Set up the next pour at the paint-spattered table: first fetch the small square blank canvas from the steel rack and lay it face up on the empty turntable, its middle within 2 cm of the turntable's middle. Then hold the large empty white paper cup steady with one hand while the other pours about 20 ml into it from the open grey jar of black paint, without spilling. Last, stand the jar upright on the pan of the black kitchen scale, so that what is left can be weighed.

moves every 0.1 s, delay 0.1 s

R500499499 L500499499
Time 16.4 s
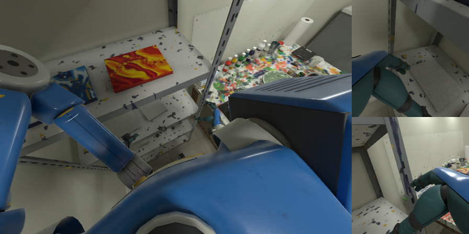C563 R543648340435547560556475579096t515488623i521606624m504606625e579605217 L448627289493566575593478528096t515512623i521394624m504394625e423544295 E471563

E510496
E535487
E567475
E591465
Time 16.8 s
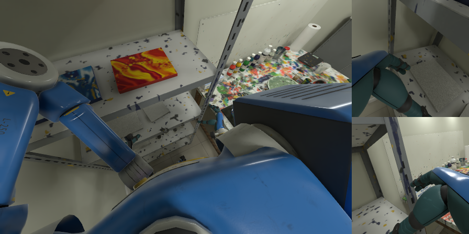C561 R554649334443547567564475572096t515488623i521606624m504606625e576605207 L454627295502566575596478517096t515512623i521394624m504394625e431544304 E478560

E597463
E580469
E549481
hold
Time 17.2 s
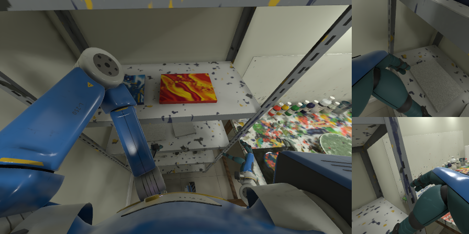C553 R585651309470547583586475546096t515488623i521606624m504606625e561607183 L477629307528566570596478483096t515512623i521394624m504394625e458546324 E498553

hold
hold
hold
R499498499
hold
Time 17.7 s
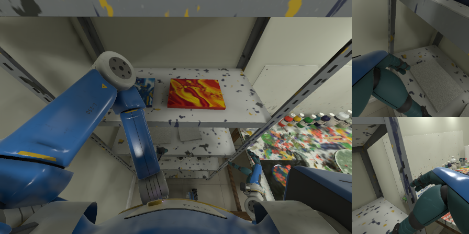C552 R586651306472547583587475543096t515488623i521606624m504606625e559607181 L479629308530566569595478480096t515512623i521394624m504394625e461546325 E500552

B498499500
B488497499
B474493497
B464490496
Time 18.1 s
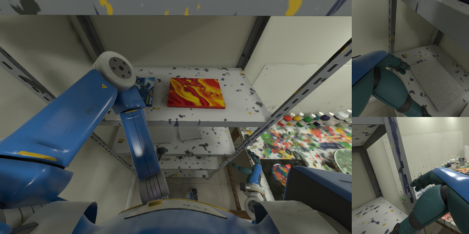C552 R587651305472548583587475543096t515488623i521606624m504606625e560607178 L479630307530567568595477480096t515512623i521394624m504394625e462546322 E500552

B463489496
B472492497
hold
hold
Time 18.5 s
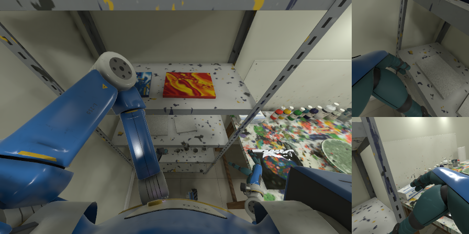C551 R586650308472546584587475543096t515488623i521606624m504606625e558607186 L478628309530565570595478480096t515512623i521394624m504394625e459547330 E500552

hold
hold
hold
hold
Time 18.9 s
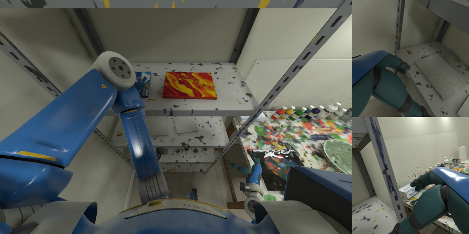C552 R586651306472548583587475543096t515488623i521606624m504606625e560607179 L479630307530567568595477480096t515512623i521394624m504394625e461546322 E500552

hold
L502498497
hold
hold
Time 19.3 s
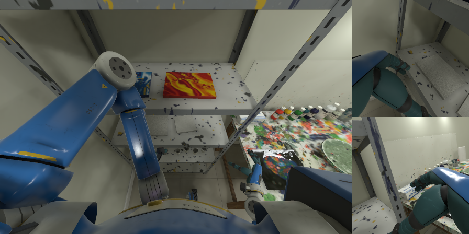C552 R586651307472547584587475543096t515488623i521606624m504606625e559607182 L479629308530566569595478480096t515512623i521394624m504394625e460546325 E500552

hold
hold
Li499500500m500508500
Li497500500m500530494
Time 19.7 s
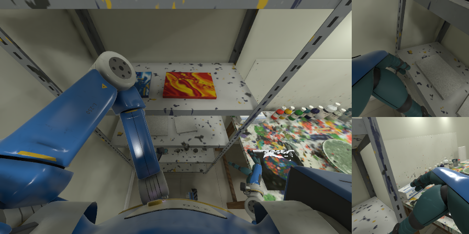C552 R586651306472547583587475543096t515488623i521606624m504606625e559607181 L479629308530566569595478480096t515512623i521394624m504396625e461546325 E500552

Li495500500m501553474
Li495500500m502551453
Lm501530457
Lm501509476
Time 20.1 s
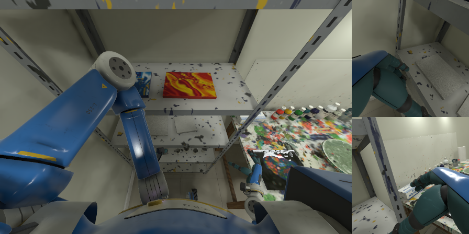C552 R586651306472547583587475543096t515488623i521606624m504606625e559607181 L479629308530566569595478480073t515512623i516395624m505453590e461546325 E500552

Lm501501492
hold
hold
hold
Ri498500500m500487500
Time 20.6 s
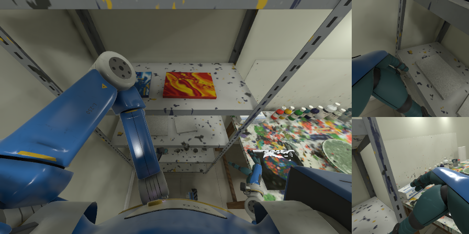C552 R586651306472547583587475543096t515488623i521606624m504606625e559607181 L479629308530566569595478480072t515512623i515395624m506456575e461546325 E500552

Ri496500500m500461491
Ri495500500m501444468
Rm502454454
Ri498500500m502477460
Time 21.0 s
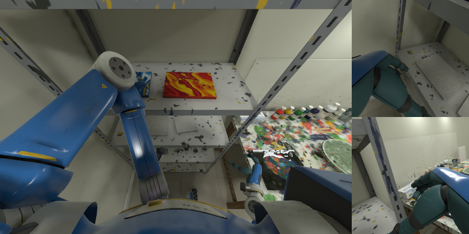C552 R586651306472547583587475543078t515488623i517605624m505556605e559607181 L479629308530566569595478480072t515512623i515395624m506456575e461546325 E500552

hold
hold
hold
hold
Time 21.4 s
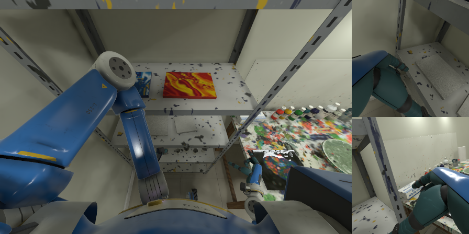C552 R586651306472547583587475543072t515488623i516605624m506543575e559607181 L479629308530566569595478480072t515512623i515395624m506456575e461546325 E500552

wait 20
L501503497498498499500
L503512494493495499500e490509502
L506522490487492497500e480517502
L509531486481488495500e473524501
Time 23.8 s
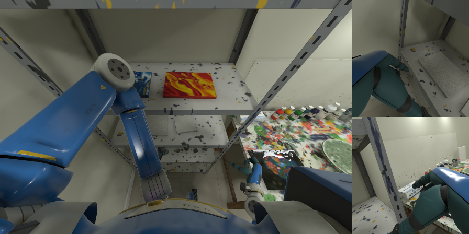C552 R586650306472547583587475543072t515488623i516605624m506543575e559607181 L480634306527571564596475488072t515512623i515395624m506456575e457549325 E500552

L514538482475485492500e466531498
L520542479471482489500e459537496
L525542480468480486500e453541491
L528540485468478482500e448544485
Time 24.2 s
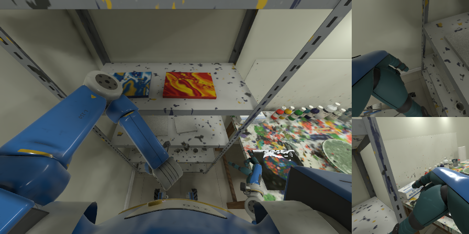C552 R586651306472547583587475543072t515488623i516605624m506543575e559607181 L488651298525588541590463522072t515512623i515395624m506456575e442564323 E500552

L529536493469476478500e445544478
L527532503472474475500e444542472
L521529514476472474500e446538467
L511527524482472474500e449534463
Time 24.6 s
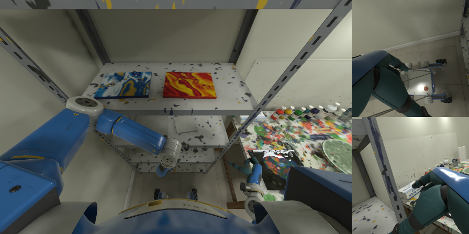C552 R586651306472548583587475543072t515488623i516605624m506543575e559607181 L499664297544588518561456566072t515512623i515395624m506456575e422581313 E500552

L500524532488473477500e454527463
L491521535493475480500e461521464
L484518533497477484500e468516468
L482515527499482489500e475511473
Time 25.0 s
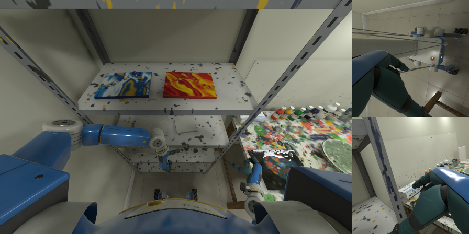C552 R587651306472548583587475543072t515488623i516605624m506543575e560607181 L499672309558578524526454585072t515512623i515395624m506456575e410588302 E500552

L484511519500487493500
L491505510501493496500
L497501503
hold
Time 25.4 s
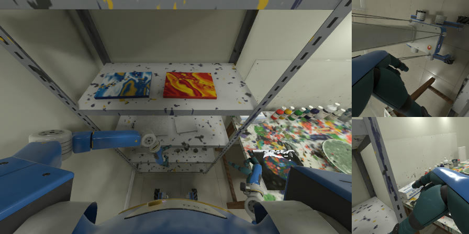C552 R587651306472548583587475543072t515488623i516605624m506543575e560607181 L494676317561572533508453588072t515512623i515395624m506456575e403592294 E500552

hold
hold
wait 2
L500497498
hold
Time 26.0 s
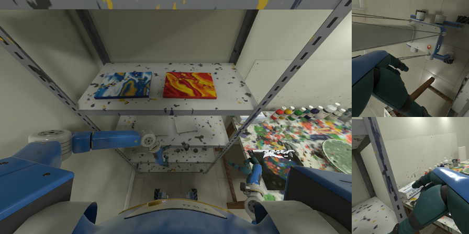C552 R587651306472548583587475543072t515488623i516605624m506543575e560607181 L494676316561572533508453588072t515512623i515395624m506456575e403591294 E500552

hold
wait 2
L502499499499499500500
L506497500497494498500
L514495502494486494500e501504498
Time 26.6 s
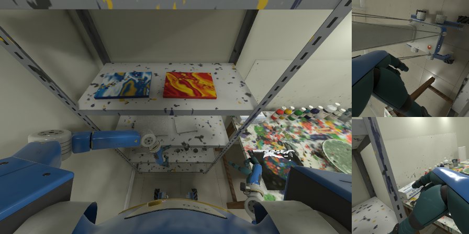C552 R587651306472548583587475543072t515488623i516605624m506543575e560607181 L495676316560572534505454589072t515512623i515395624m506456575e403592294 E500552

L523491507489475489500e502506497
L531486512483466485500e503508496
L535482520477457481500e504511494
L535480528472450479500e505513493
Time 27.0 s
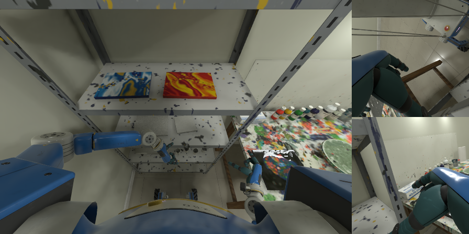C552 R587651306472548583587475543072t515488623i516605624m506543575e560607181 L505671322556570544460477588072t515512623i515395624m506456575e404595293 E500552

L531477539467443476500e505514492
L523477548462439474500e506515490
L511481556458436471500e506516489
L498487560457437470500
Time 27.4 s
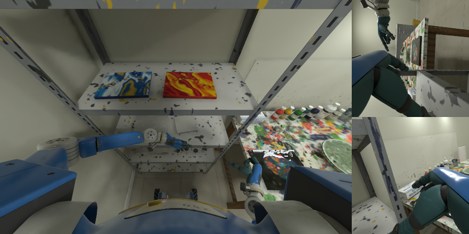C552 R587651306472548583587475543072t515488623i516605624m506543575e560607181 L514664340543577548410533528072t515512623i515395624m506456575e406600290 E500552

L485494560458437470500
L474502555460440471500e506515487
L467509546464445473500e506514488
L464513535470452476500e505513489
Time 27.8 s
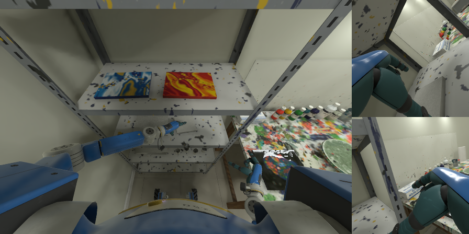C552 R587651306472548583587475543072t515488623i516605624m506543575e560607181 L505664361541584536444554437072t515512623i515395624m506456575e409605286 E500552

L466515525475459480500e505511490
L472514517481468485500e504508493
L480511509488478490500e503505495
L490505504494489495500e502503498
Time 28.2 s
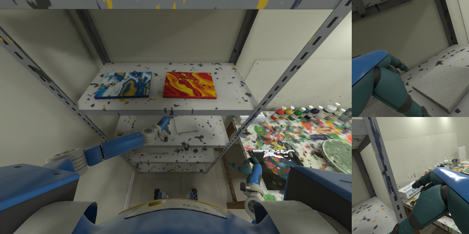C552 R587651306472548583587475543072t515488623i516605624m506543575e560607181 L494670369544584531491539408072t515512623i515395624m506456575e411608283 E500552

hold
hold
hold
hold
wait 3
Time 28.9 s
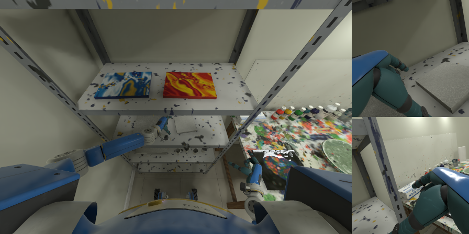C552 R587651306472548583587475543072t515488623i516605624m506543575e560607181 L493671369545584531494538407072t515512623i515395624m506456575e411609283 E500552

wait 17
R498498504499496501500t500504501i500496501 L501499498501497500500
R495498510497492502500 L501500498502494499500t500498501i500501501
R490500519495488502500t500507501i500495501 L502501497503491498500
R485503526494485502500t500507501i500493501 L501501498505489498500t500497501i500503501
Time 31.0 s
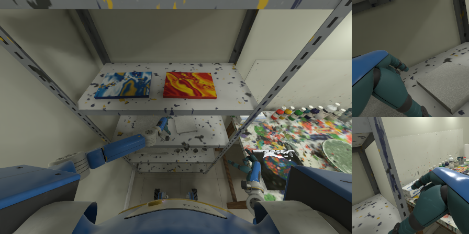C552 R584651310464550579583479552065t515493624i516601625m506543575e560610184 L494671369543583536501540408070t515511623i515396624m506456575e413612280 E500552

R477509533499485500500t500506500i500493500 L502502498505487497500
R470515538506487497500t500505500 L502503498505486497500i500501500
R467521539510490495500t499504500i499496500 L504502499503487498500t500499500
R469523539511492494500t499505500i499494500 L505501500500490499500
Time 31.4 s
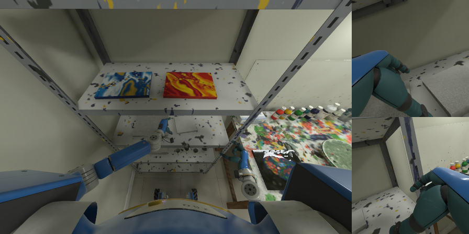C552 R573656325452548573571473565054t515500624i516593625m506543575e577617195 L494672369539579548519544412065t515509624i515402626m506456575e421620272 E500552

R471523541511492494500t500505500i500494500 L506500503495495501500t500495501i500502500m500501499
R472522544509493494500i500495500 L504500505489499503500t500498500i500498499
R474520547500495496500t500504500i500495500 L504499506486501504500t500494501i500499500
R476517549491498498500t500504500i500494500 L504500505485502504500t500499500i500496499e497482531
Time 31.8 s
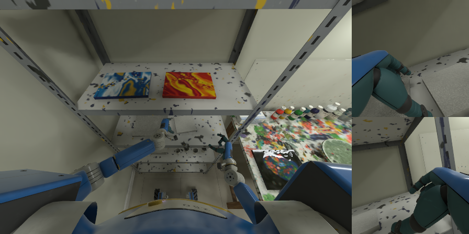C552 R561666342448544573563462567045t515505624i515586625m506543575e587623216 L495673371534585540521534408059t516505625i515405627m506457574e422618277 E500552

R479513548487500499500t500504500i500495500 L503499505485502504500t500495501i500499500e499482530
R481511544485501499500t500504500i500495500e402518539 L501499505486502504500t500501500i500497499m500500501e502483527
R486510530487501499500t500504500i500495500e427508534 L501500503490502503500t500496501i499500500m500499500e503488519
R493507513t500504500i500495500e472502518 Lt500489501i500507501m500500497
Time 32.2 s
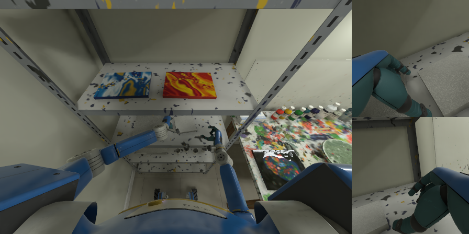C552 R554671359449557564563474573037t515509624i515580625m506543575e558631230 L498674372531592523517518403057t515503625i515405627m506457574e423612287 E500552

Rt500504500i500495500e505501503 Lt500481501i500514502
Rt500504500i500495500e515501499 L502497498500500500500t500484501i501514502m500500497
Rt500504500i500495500e516500499 Lt500512498i500490497m500500503
Rt500504500i500495500e515500500
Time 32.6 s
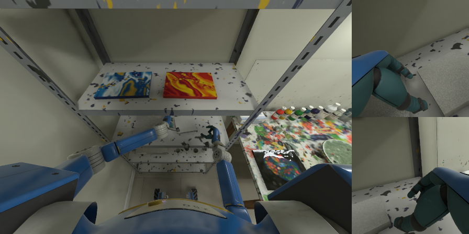C552 R554672360449558563563475573030t515514624i515574625m506543575e560631231 L498674372531593522517517403034t516486627i516417629m506457571e423612288 E500552

Rt500504500i500495500
Rt500505500i500495500e513500501 Li500493498
Rt500505500i500495500
Rt500505500i500495500e515499502
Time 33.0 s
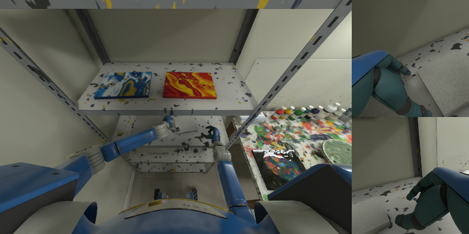C552 R554672359449558564563475573021t515519624i515568625m506543575e566631231 L498674372531593522517517403058t515504624i515406627m506457575e423612288 E500552

Rt500505500i500495500 L500498499
Rt500505500i500495500e515499502
R500499499500500501500t500505500i500495500
Rt500505500i500495500e516498503
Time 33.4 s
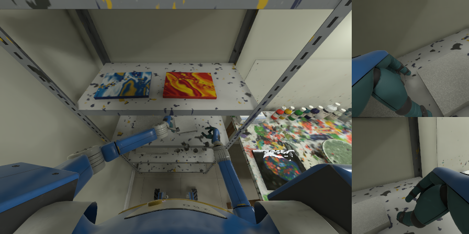C552 R554672359449558564563475573013t515525625i515562626m506543575e570631231 L498674372531593522517517403058t516504624i515406627m506457575e423612288 E500552

R497501507497500500500t500505500i501495500 L500500501499500499500t500499500i500497498
R493506527492500500500t500505500i501494500e523498537 L500504505495501497500i500497498
R487511545486501500500t500505500i501494500e522497560 L499508511492501495500t500498500i500496498
R486514553484501499500t500505500i501494500e517493571 L497511515492501492500i500496498
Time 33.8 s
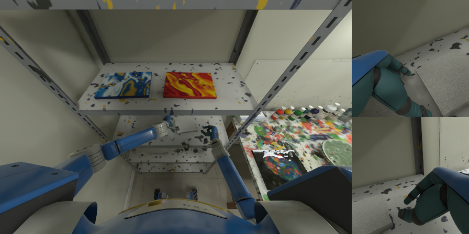C552 R552674366449562560563480575005t515530625i516556626m506543575e575631237 L498675374533593518517513402057t516503624i515407627m506457575e423611290 E500552

R486514550484501499500t500506500 L496513516494500490500t500498500i500496498
R489511543486501499500t500506500 L495512513496500491500i500494498
R490507533489501500500t500506500 L495508509497500492500t500492501i500499500m500500499
R493505524492500500500t500506500i500499500 L496505506498500494500t500499500i500493498m499500500
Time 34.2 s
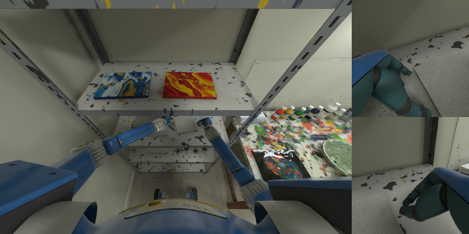C552 R547681385451574546565496576000t515538625i517552626m506543575e578626266 L496680379545589510517502401053t516500625i515406627m506457574e425608292 E500552

R495503515494500500500t500506500 L497503503499500496500i500496498
R498500507t500508497i501492497m500500499 L499501501t499503499
R499499502t501515494i502484494m500500497 L500499500500500499500
Rt501506497i501492497 Lm501500500
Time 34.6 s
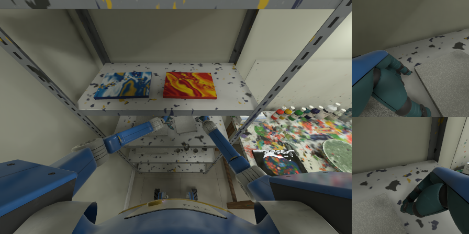C552 R545682390451576541565500576000t515541624i517551625m506543573e577623273 L496682381549587509517501401054t515500624i515406627m506457574e426608293 E500552

Rt501503499i501495499m500500497
Rt500501499i501500500m500500497 Lt500495501i500497499
Rt500503499i500501500m500500498 L500499499t501483501i500509501m500500497
R500498498t500505498i500497499 Lt500501500i500496498m499500500
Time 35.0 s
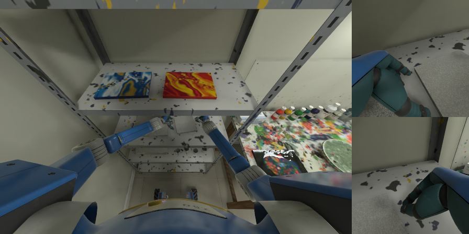C552 R545682390451576542565500576000t515539624i517551626m506543570e577623274 L496682381549587509517501401047t515495625i515410628m506457574e426608294 E500552

Rm500500499 Li500493498m500500501
R500498498t501505499i501496499 Li500489497
Rt501504499 Li500493498
Li500494498
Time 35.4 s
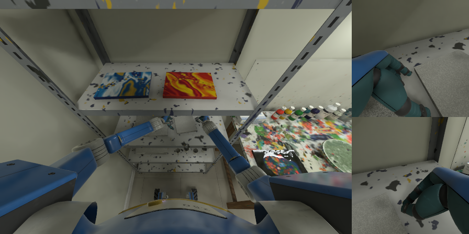C552 R545682389451576542565500576000t515540624i517551626m506543569e577624273 L496682381549587509517501401054t515501624i515407627m506457575e426608294 E500552

Li500495498
Lt501490501i500501500m500500499
Lt501479500i500512501m500500497
Ri500497499m500500499 Lt502471499i501521501
Lt499509499i499488497m500500501
R501499499 L501500499i499483497
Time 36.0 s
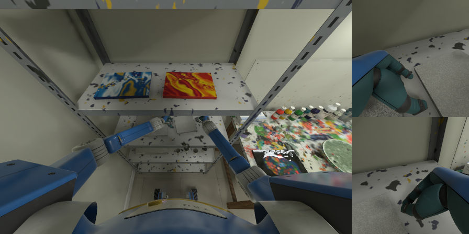C552 R545682389451576542565500576000t515540624i517551626m506543568e577624273 L496682381549587509517501401022t516478624i516426629m507457572e426608294 E500552

R502501500500499500500 L503501499t499499500i499503497
R502503500t501503499 L504502499t500498499i500502497
R501504500 L505503500t500507500i500492497
R500505499 L505503500
